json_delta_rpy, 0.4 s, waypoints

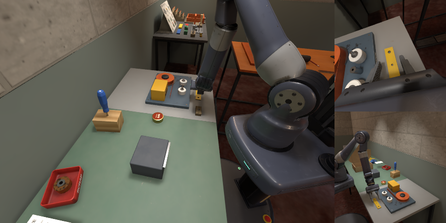R 157 -419 40, -25 -69 -67, -94 33 1, 53. Base. Camera 485 276 534, -15 -72 -68, -98 17 3

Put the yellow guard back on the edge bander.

{"arm": {"position": {"x": -0.6, "y": -3.0, "z": -23.3}, "rotation": {"roll": 0.0, "pitch": 0.0, "yaw": 0.2}, "grip": 0.43}}
